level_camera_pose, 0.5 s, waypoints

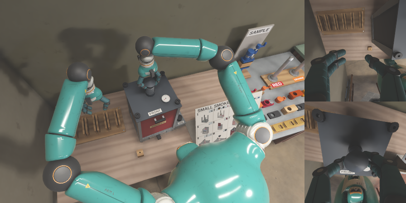R -8 702 510, 7 100 -1, 85 -5 53, 34, tips 0 -25 145, 12 25 146, -12 26 146. L -235 688 367, -1 100 -2, 99 1 17, 46, tips 0 32 146, 12 -31 147, -12 -31 147. Base. Camera 1109, 1 86 51, 100 -1 0
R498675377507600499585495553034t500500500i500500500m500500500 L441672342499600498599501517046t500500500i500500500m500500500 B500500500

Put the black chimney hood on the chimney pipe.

R498675377506600501585494553018t500518494i500485495m500483495 Li500501500m500501500
